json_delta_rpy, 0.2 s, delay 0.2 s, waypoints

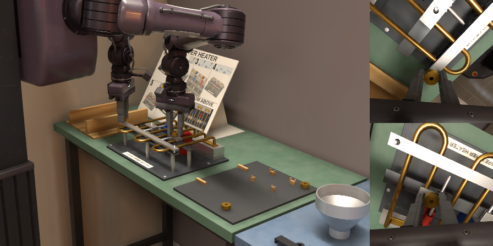R 428 -100 101, 0 0 -100, -32 95 0, 23. L 405 115 103, 0 0 -100, -90 -44 0, 24. Base. Camera -755 -1248 702, 69 65 -33, 68 -73 0

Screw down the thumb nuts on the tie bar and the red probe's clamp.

{"right": {"position": {"x": -0.3, "y": 0.0, "z": 0.3}, "rotation": {"roll": 0.0, "pitch": 0.0, "yaw": 0.1}, "grip": 0.28}, "left": {"position": {"x": 0.7, "y": 0.1, "z": 0.6}, "rotation": {"roll": 0.0, "pitch": 0.0, "yaw": 0.2}, "grip": 0.27}, "base": {"forward": 0.0, "left": -0.2, "turn_left": 0.0}}
